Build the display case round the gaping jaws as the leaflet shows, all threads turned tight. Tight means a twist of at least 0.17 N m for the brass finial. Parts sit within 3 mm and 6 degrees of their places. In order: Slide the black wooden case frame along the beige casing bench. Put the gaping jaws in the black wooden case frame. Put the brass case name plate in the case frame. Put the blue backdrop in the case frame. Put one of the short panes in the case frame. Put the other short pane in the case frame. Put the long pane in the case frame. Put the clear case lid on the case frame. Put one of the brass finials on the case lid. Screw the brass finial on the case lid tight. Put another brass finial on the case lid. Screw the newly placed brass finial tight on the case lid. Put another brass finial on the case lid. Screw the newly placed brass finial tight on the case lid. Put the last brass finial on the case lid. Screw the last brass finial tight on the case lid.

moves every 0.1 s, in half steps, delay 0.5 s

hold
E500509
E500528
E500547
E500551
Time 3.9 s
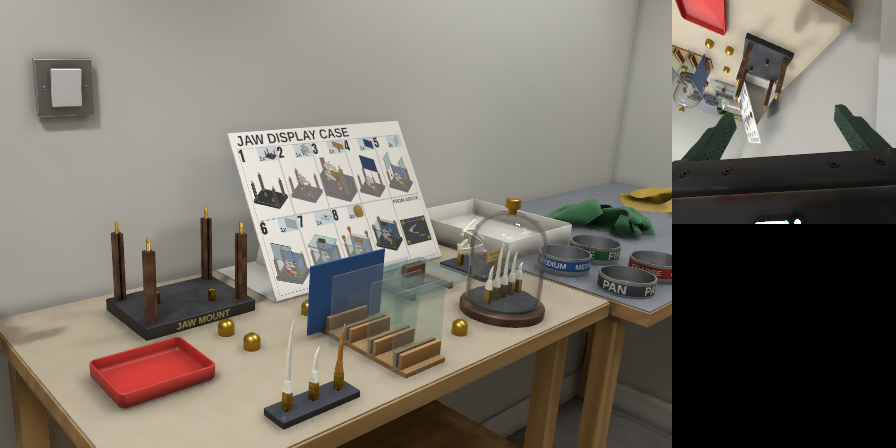C516 R384549455548565558413528541110e340456351

E500536
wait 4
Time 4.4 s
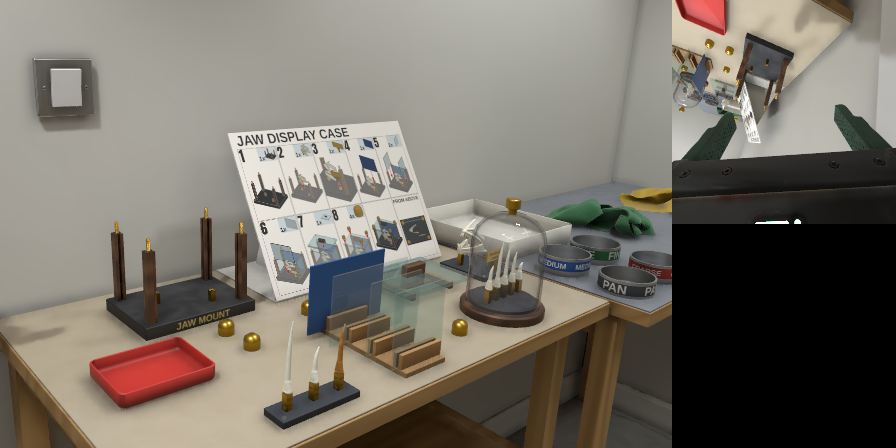C516 R384549455548565558413528541110e340456351

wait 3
B497497501
B493492504
B489487507
B485482509
B481476511
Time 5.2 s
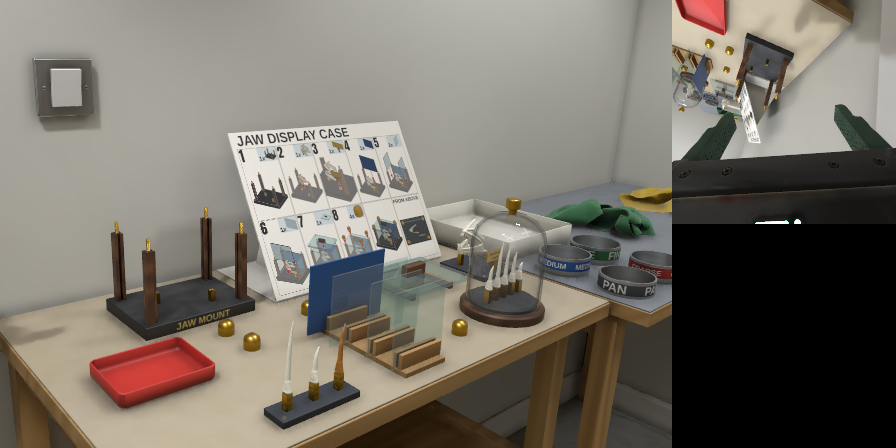C516 R384549455548565558413528541110e340456351

B477471513
B473467515
B470464517
B467460519
B464456521
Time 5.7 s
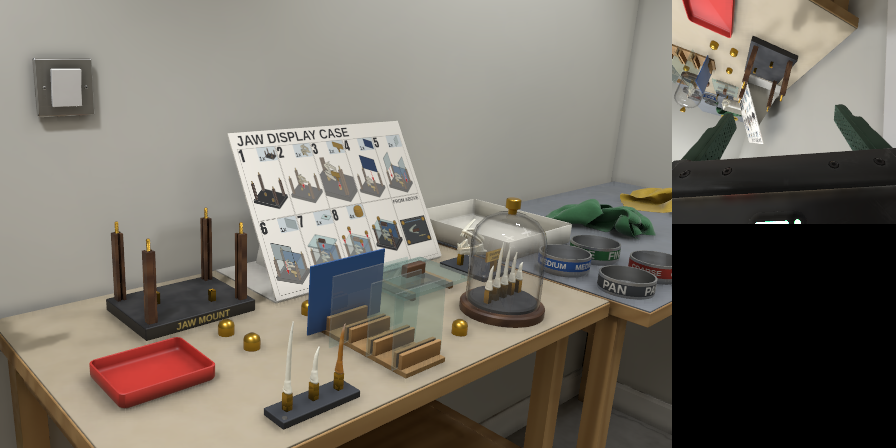C516 R388549449547565559412528539110e347456344

B461453522
B460450523
B458448524
B457446525
B456445526
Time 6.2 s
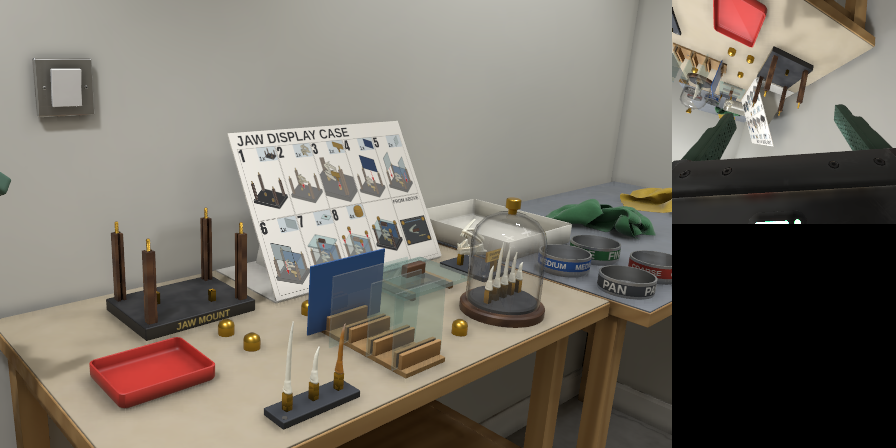C516 R401549433543565563410528533110e367456325

B455445526
B455444526
B455444526
B456445526
B457447525
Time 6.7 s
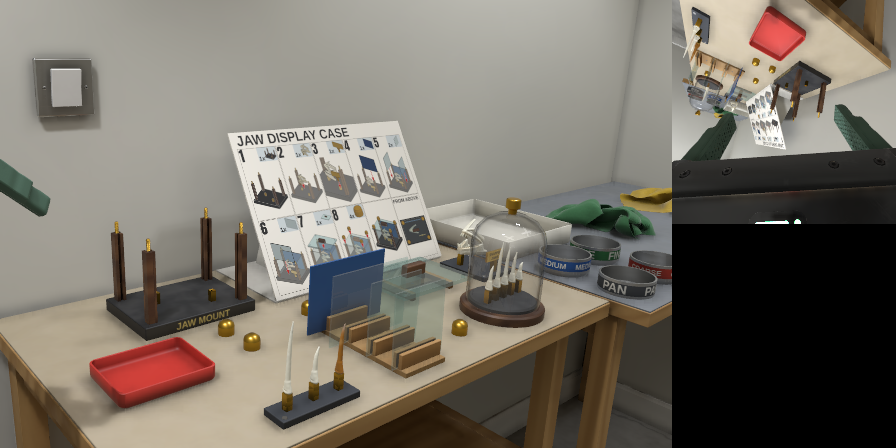C516 R420549412537565566407528524110e397456302

B459449524
B460451523
B462454522
B465457521
B468460519
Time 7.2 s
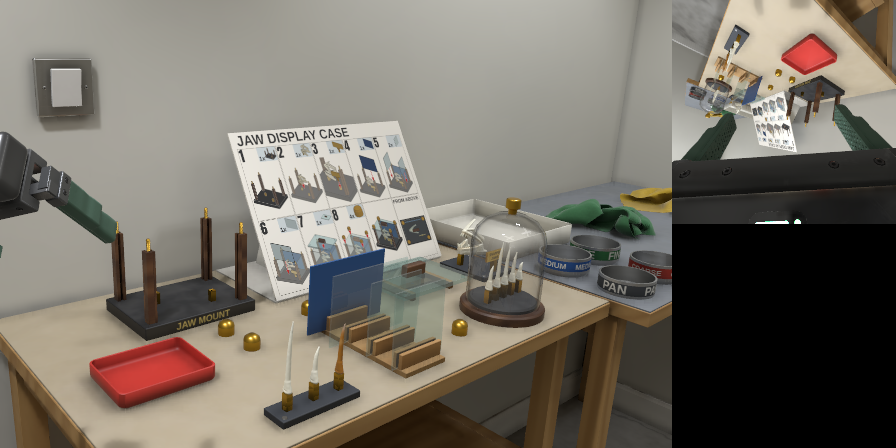C516 R441549394530565569405528516110e424456284

B471464517
B474469515
B478474512
B482478510
B486483508
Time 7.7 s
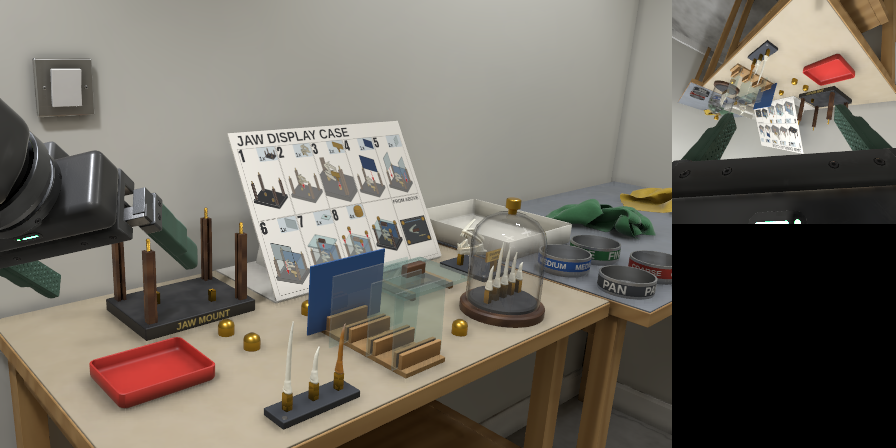C516 R462549377524565572404528507110e459456265

B490488506
B494493503
B498497502
B502495502
B505489505
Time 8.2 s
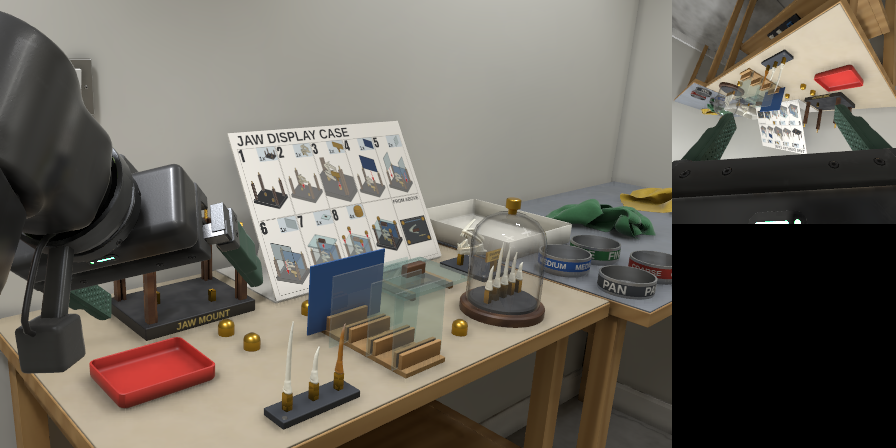C516 R473549371521565573404528503110e474456258

B507481508
B509474511
B512467513
B514462516
B516457519
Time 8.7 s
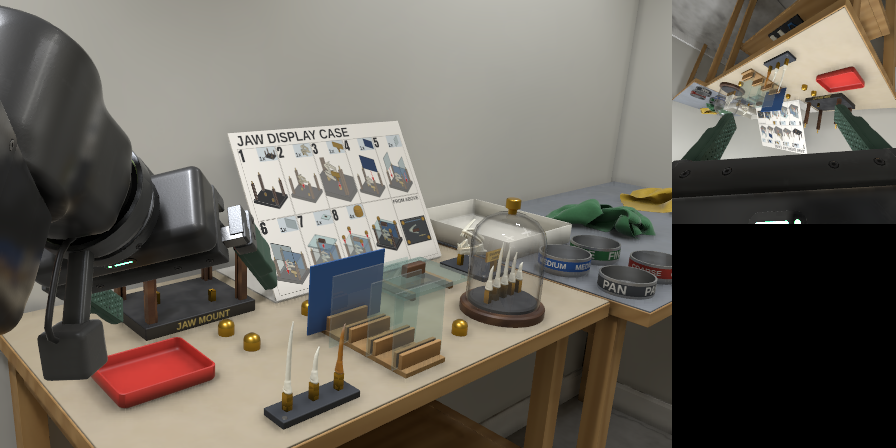C516 R476549371520565573404528501110e480456258

B519452521
B521447523
B522443524
B523440526
B524438527
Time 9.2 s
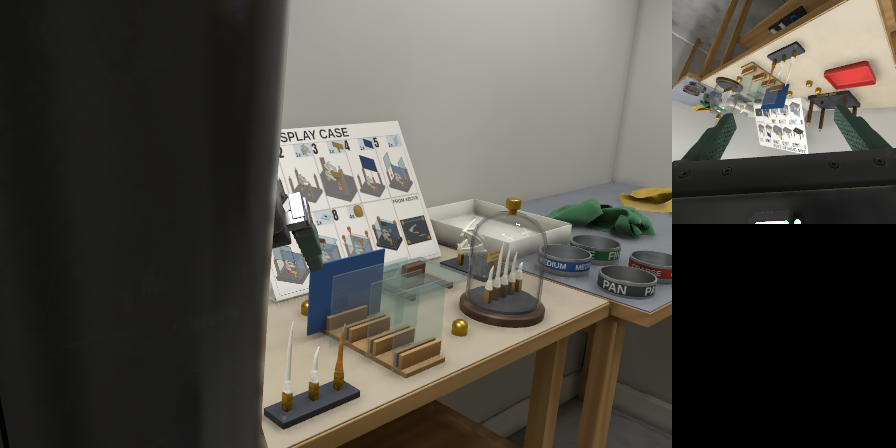C516 R486549383516565574404528496110e496456271

B525436528
B526435528
B526434528
B525434528
B525435528
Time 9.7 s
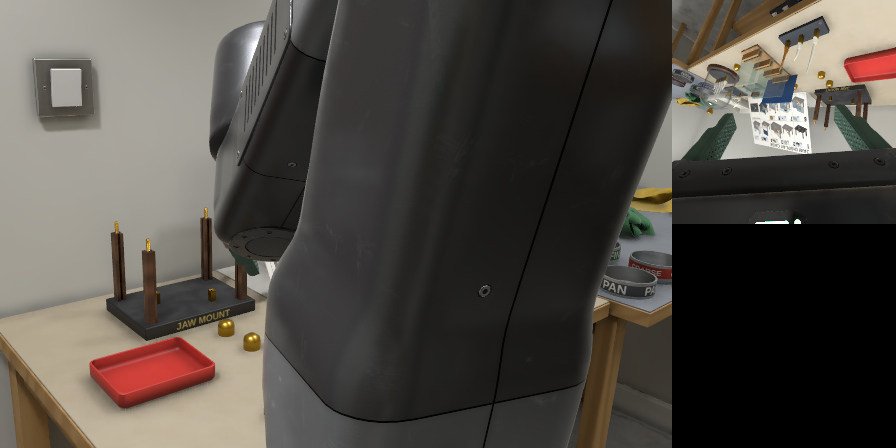C516 R499549403509565575405528488110e516456289

B525437528
B524440527
B522442525
B521446523
B519450521
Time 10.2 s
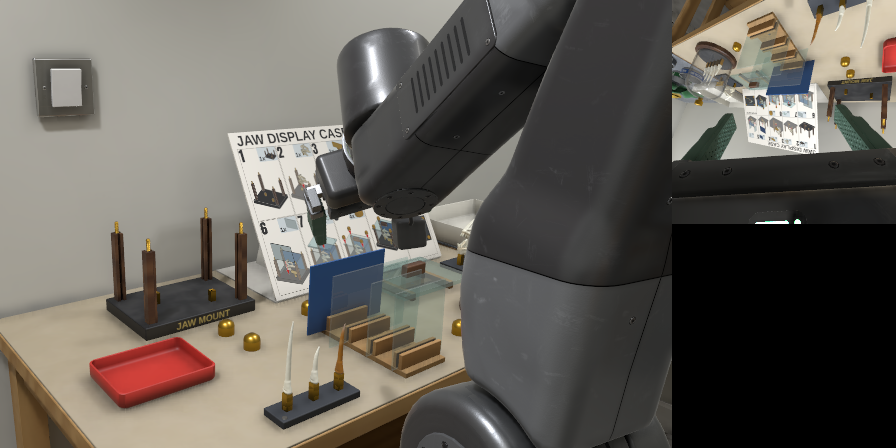C516 R515549432500565576407528477110e547456324

B517455519
B515460517
B513466515
B510473512
B508479509
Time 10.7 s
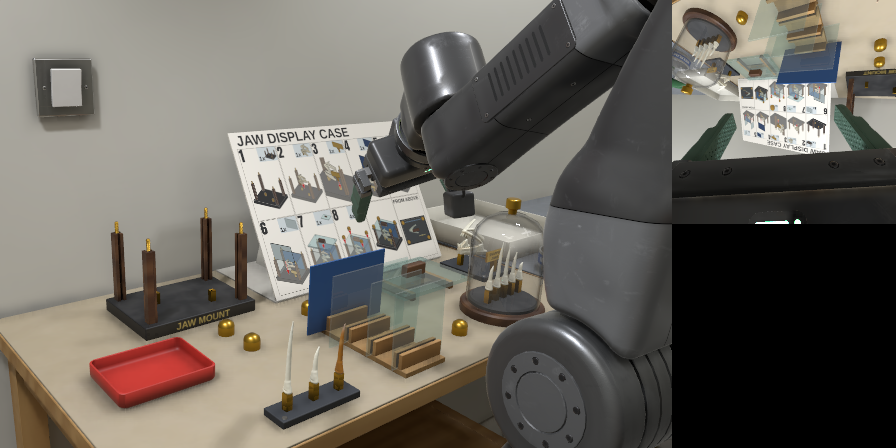C516 R524549455494565575409528468110e563456347

B505486506
B503493503
hold
hold
hold
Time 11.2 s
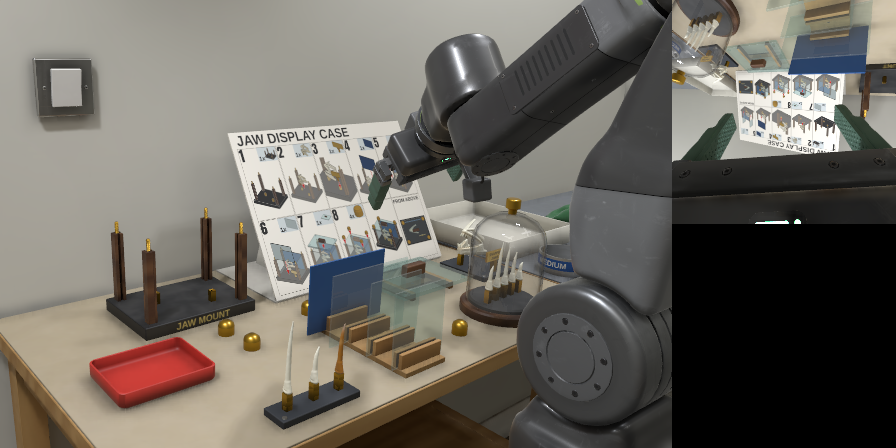C516 R529549471489565575411528463110e576456369

hold
hold
R500496500
R500484500e500484500
R500468500e498466502
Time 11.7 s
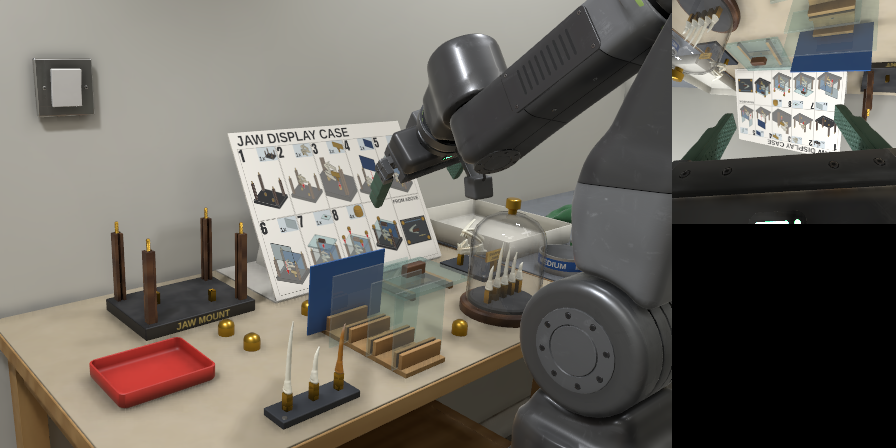C516 R529549472489565575411528463110e577456370

R498454500e502458498
R500500500e495492503
Re498518502
hold
hold
hold
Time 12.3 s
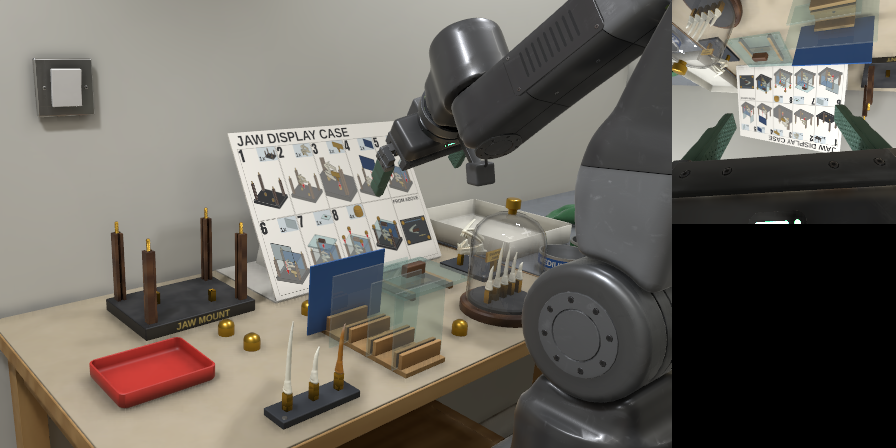C516 R529543472489565575411528463110e578450370

R496502501
R483506505498498500500
R466514513494496497496
R440524521490498498500
R421532527486504502493
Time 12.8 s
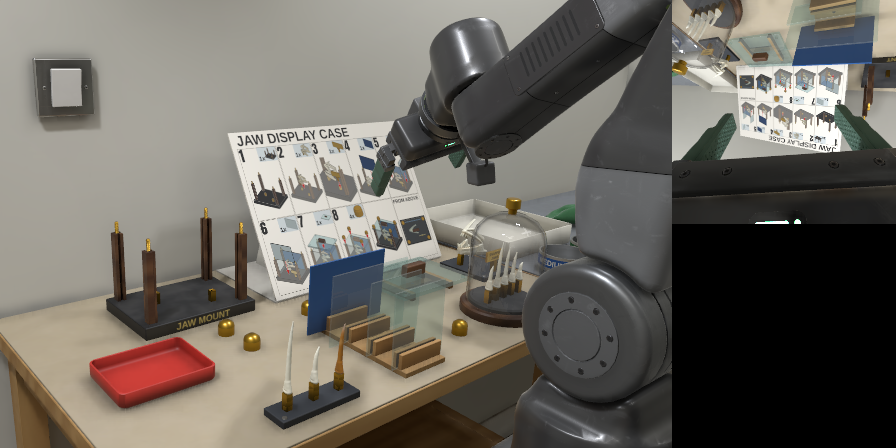C516 R529545472489565575411528463110e578452370

R412534530481516507500
R412536530478528511497
R412536528477538517500
R413536526474548520497
R413536524470554521500
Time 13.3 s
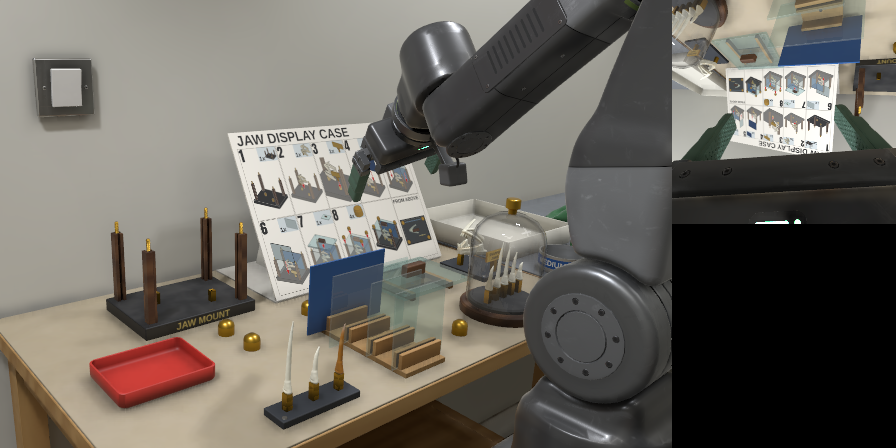C516 R517550476489570570412525461103e568450383

R411538524466556523500
R411538522464556524500
R411536522461556526500
R412534520459556528500
R410532520457552527500
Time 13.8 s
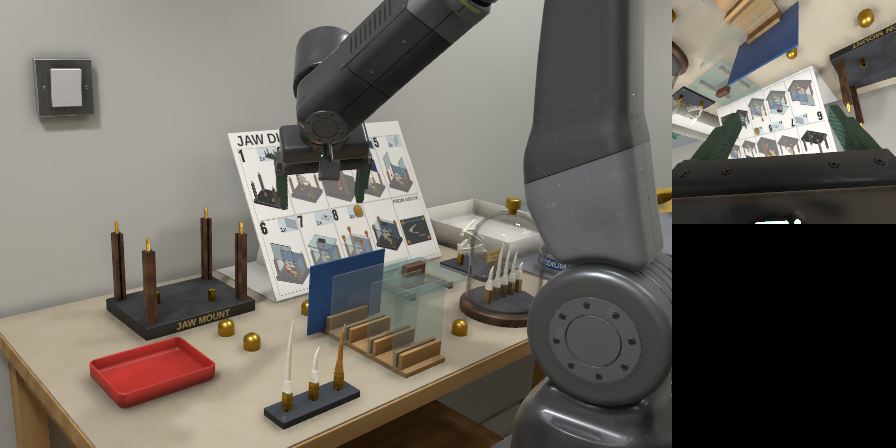C516 R492560484501585553400504495097e542453403

R408530519455548529500
R406530519452544531500
R405530521455536529500
R407532521462526524500
R419544513471516518500
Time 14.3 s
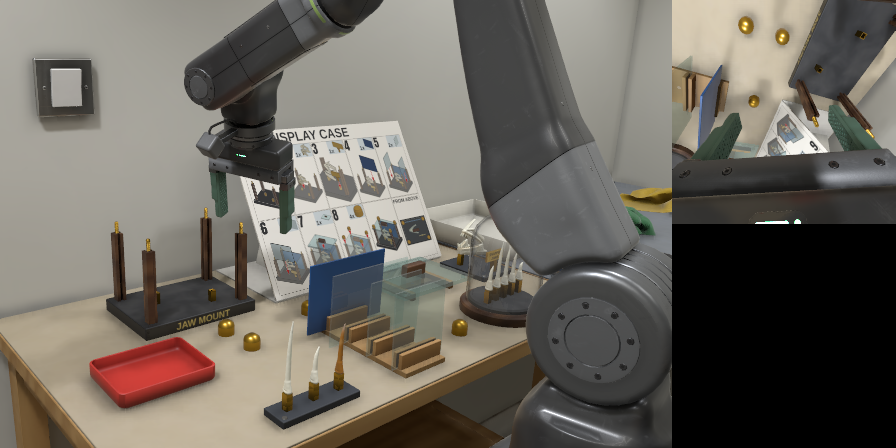C516 R467571490498599517413490548097e520465420

R437556502480508511500
R462552496489502504500
R481538491496500501500
R495520493498498500500
hold
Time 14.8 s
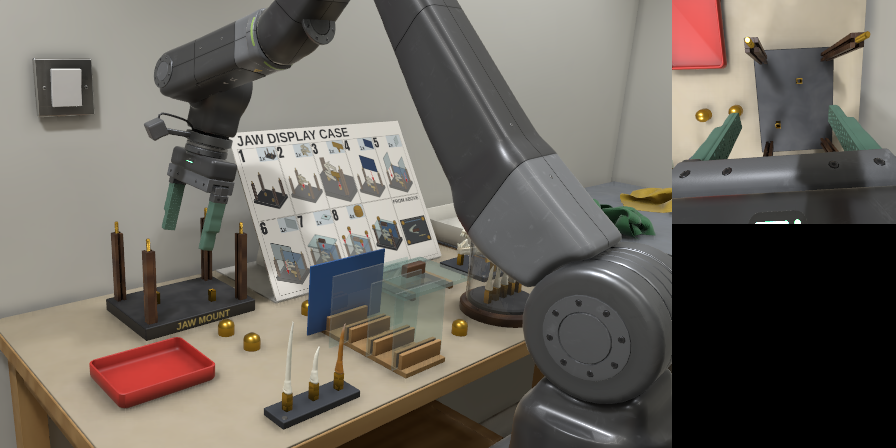C516 R441581495476595483433497574097e506482439

hold
hold
hold
hold
hold
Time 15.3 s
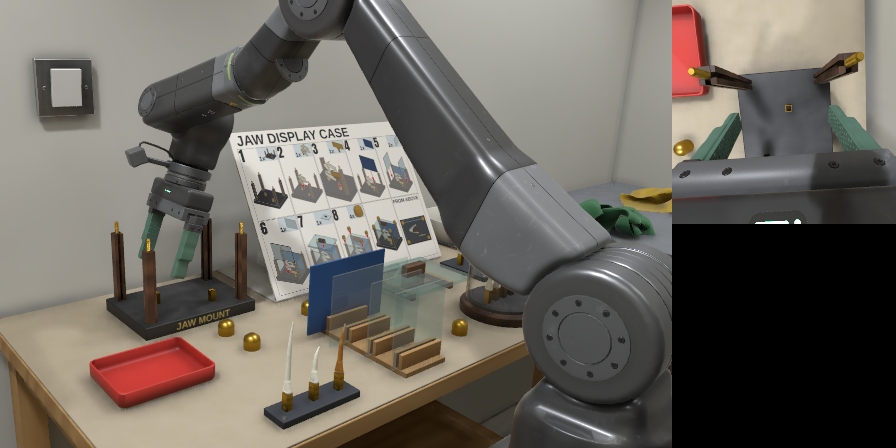C516 R436590494475594477433501575097e501490443

R502496498
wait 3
R495512493500500500496
R488528486500500500495
R485544483
R485548483
R488542488
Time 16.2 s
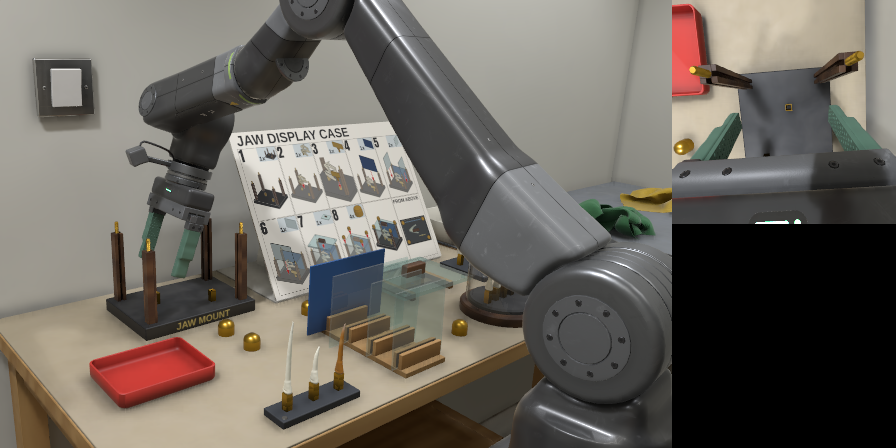C516 R436590494475594477433500575097e501489443

R493528491
R497514493
hold
hold
hold
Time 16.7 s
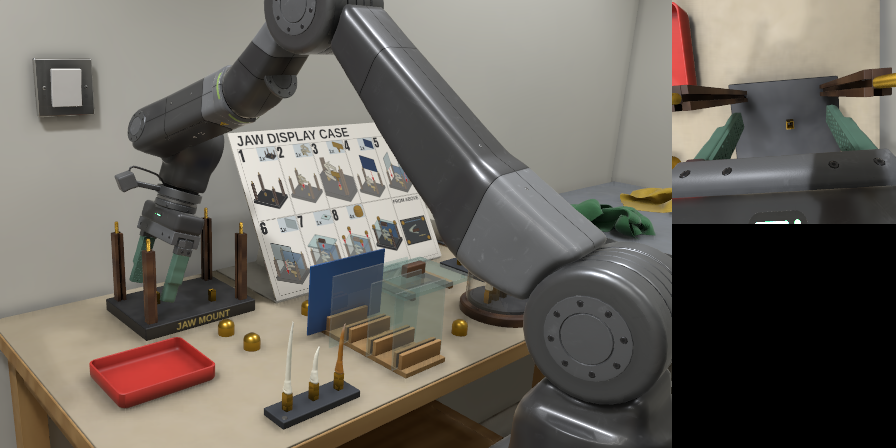C516 R432601491475594477433501575092e496494443

R500498498
R497498495
R493498493
R493498493
R491498490
R488498486
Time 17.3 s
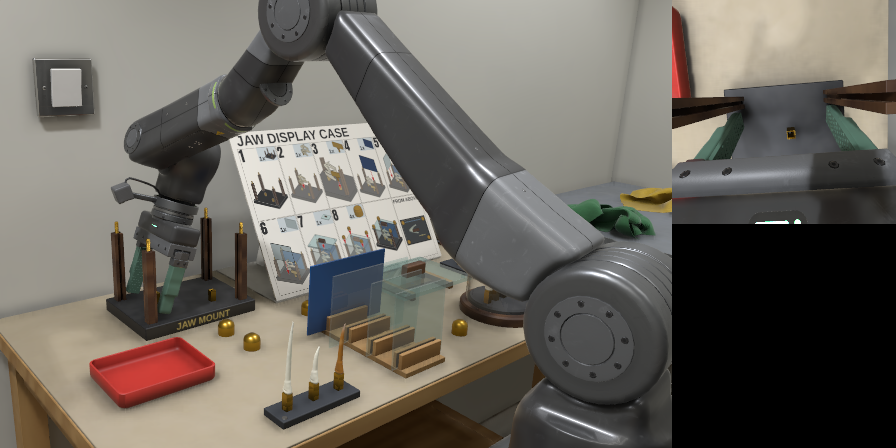C516 R431603490475594477433500575092e496495443

R486498486
R484498483500500502500
R484500483
R484500483
R483500483
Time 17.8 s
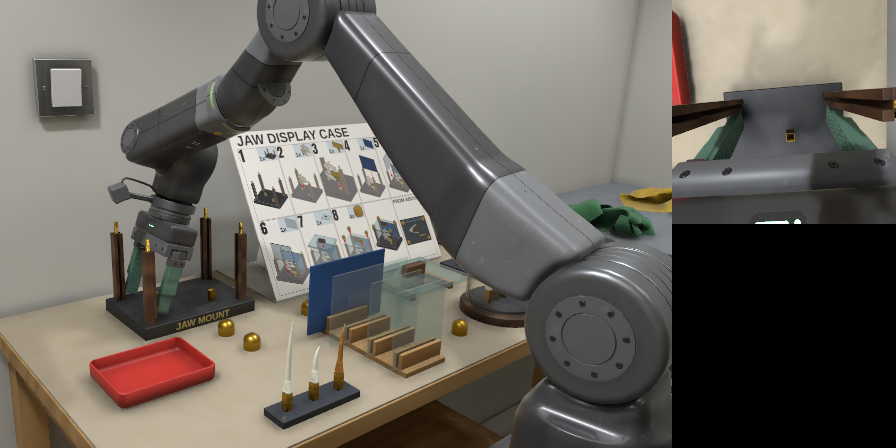C516 R430602489475594478434500575092e495495442

R483498483
R483498481
R483500481
R484500483
hold
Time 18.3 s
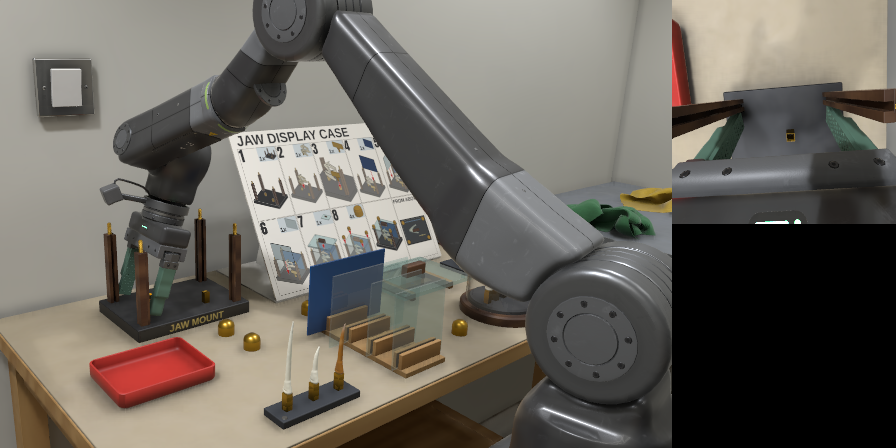C516 R428602487475594478434500575092e494495441

hold
hold
hold
R502496498
R506492501
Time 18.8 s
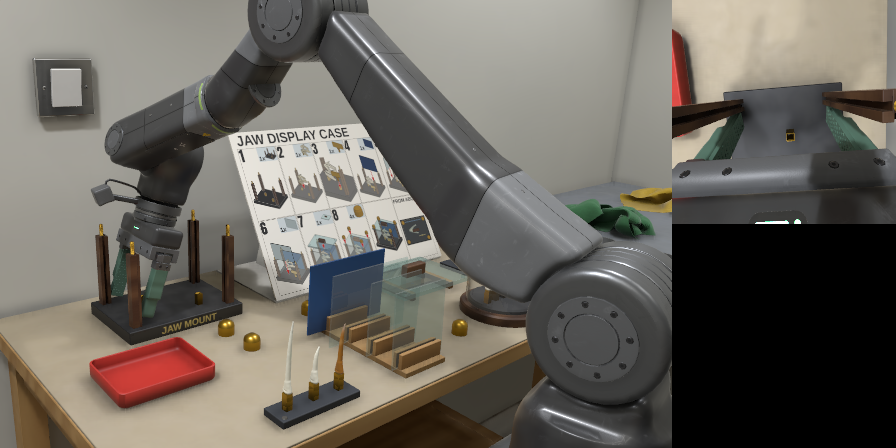C516 R426602485475594478434500575092e493496440

R511490506
R513490508
R507492505
hold
hold
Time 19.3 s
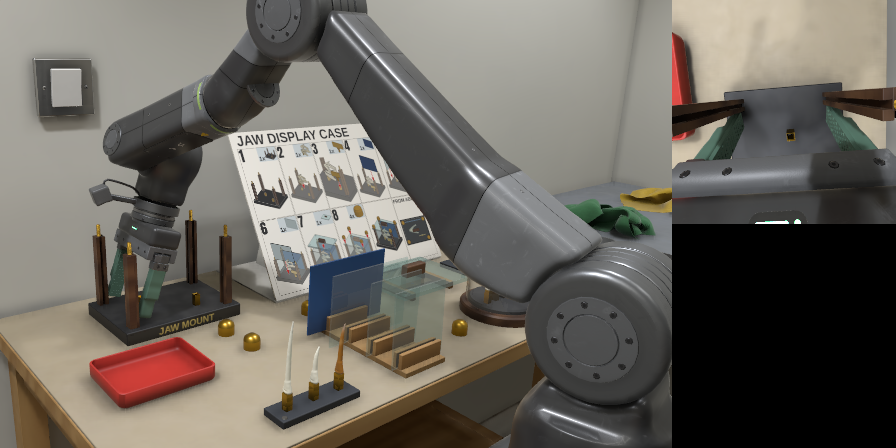C516 R426602485475594477433500575092e493495440

hold
R502494500
R502482500e500486502
R502464498e500468502
R502452498e500458500
R502448498e500456498
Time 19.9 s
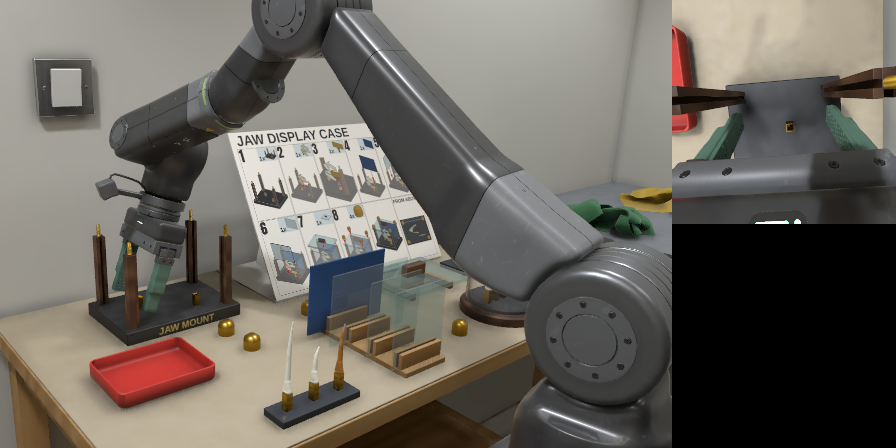C516 R427600486474594477434500575092e494495441

R502452498e500458500
R502458498e498462502
R502466500e495466503
R502478500e495476505
hold
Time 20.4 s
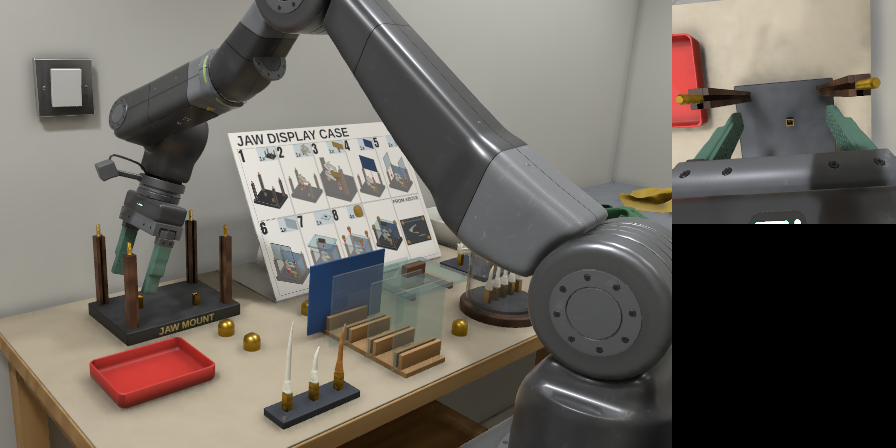C516 R427591486474594477434500575092e495486440

hold
hold
hold
hold
R500478498500500500496
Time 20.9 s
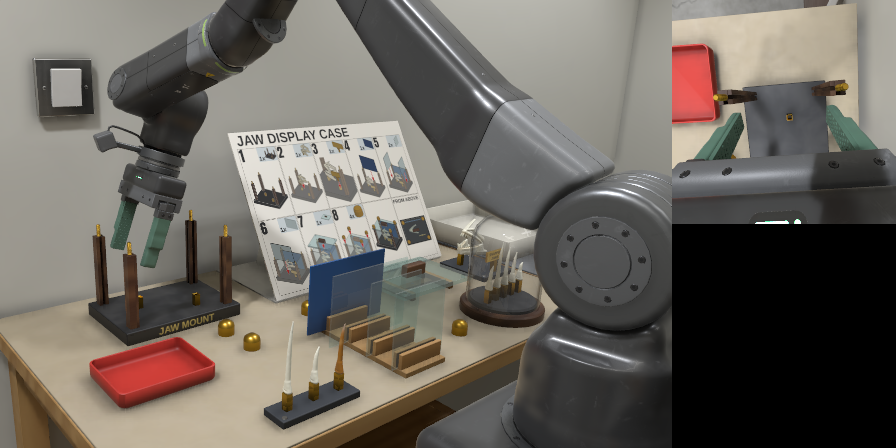C516 R427583487474594477434500575092e494478441

R502454498502500500487
R506426501504500501500
R511406506506500501478
R526402516510500502500
R544412529514500502485
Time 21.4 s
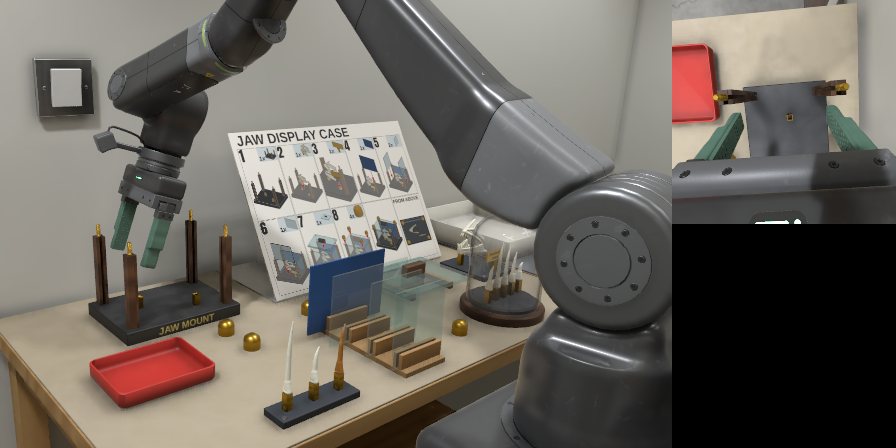C516 R427582487475594477434500575092e495477440

R568438544518500501500
R585466552522500500491
R592490560527500498500
R593502562531500499491
R594508560531498497500
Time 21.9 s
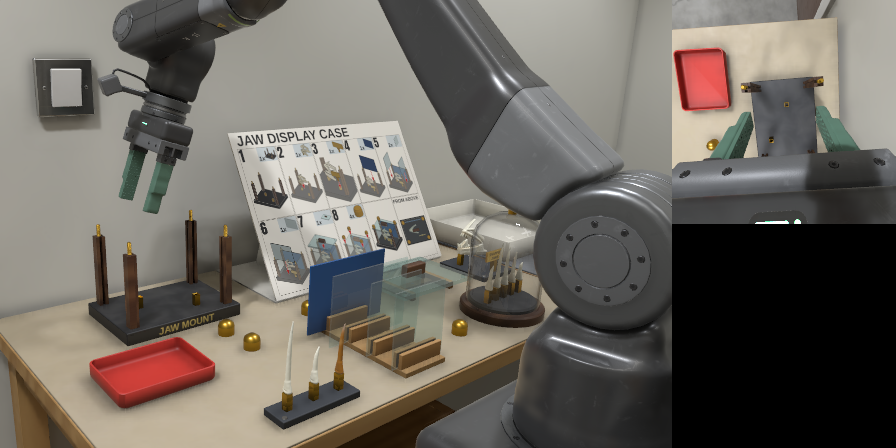C516 R431561489473595483434495575061e501467436

R596510560531498495490
R596512560529500495500
R596510558528500492491
R596510558524498492500
R594510558518498491493
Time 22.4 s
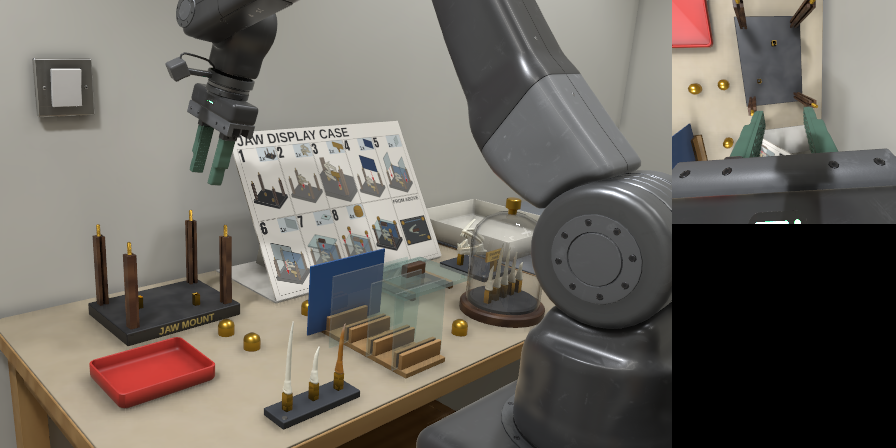C516 R457556506474596509433476570042e517455433

R594510556514498490500
R595510554510498491500
R595510552508498491500
R595510552506498491500
R595510554506498491500
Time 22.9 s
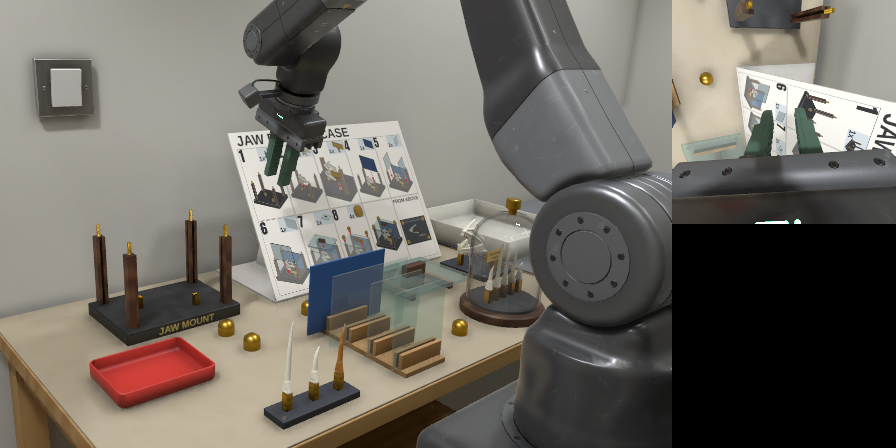C516 R483559523480593530430465562016e527452436

R596512554504498490500
R595512552499496492500
R595510550497496491500
R594510548491496490500
R594512548485496491500
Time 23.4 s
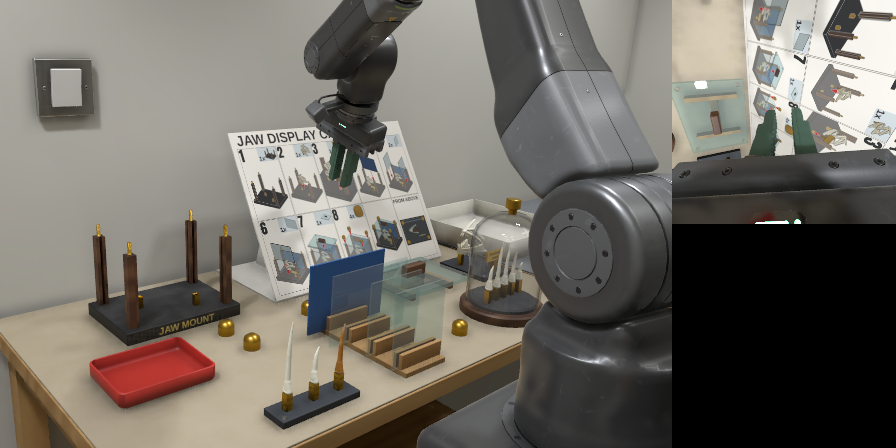C516 R509563538487592536426467558016e535454444

R594512548481496495500
R594512546478496496500
R592512543476496498500
R590512545476496500500
R590510545479498503500
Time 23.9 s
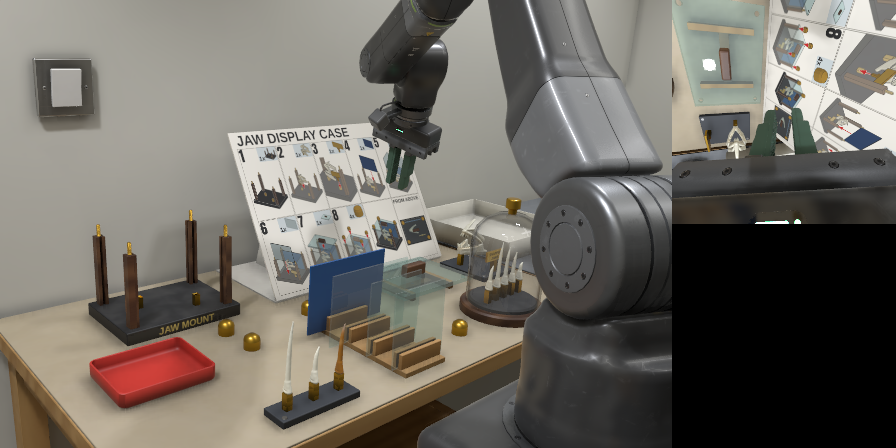C516 R535566553493595530421477557016e544461457

R586514543484498501500
R567530535489498502500
R544546526494500501500
R522548514
R506540503500500500500
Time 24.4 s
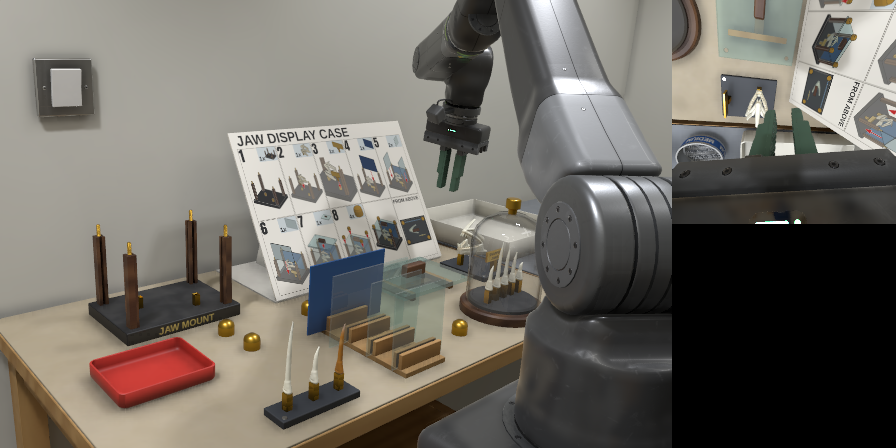C516 R561570566493599508419489558016e556479475

R498522498
R498506498
hold
hold
hold
